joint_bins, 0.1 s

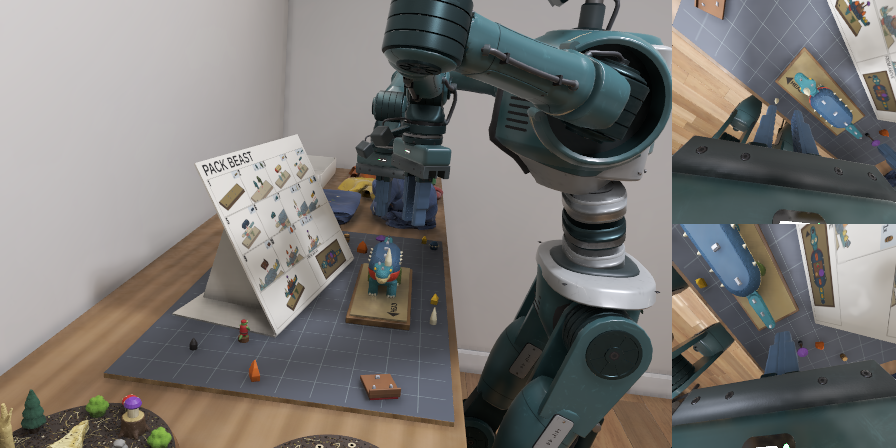R joints 92 40 -104 124 -96 78 9, 349 -123 146, 0 0 -100, 97 -25 0, 0. L joints 108 40 -109 138 -86 76 125, 282 124 204, 0 0 -100, 50 -87 0, 22. Torso joints 460. Base. Camera 281 1112 461, 12 -95 -28, -99 -15 7

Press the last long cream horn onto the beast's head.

124 126 127 131 122 127 161 0 117 120 117 130 107 122 142 52 128 128 128 128
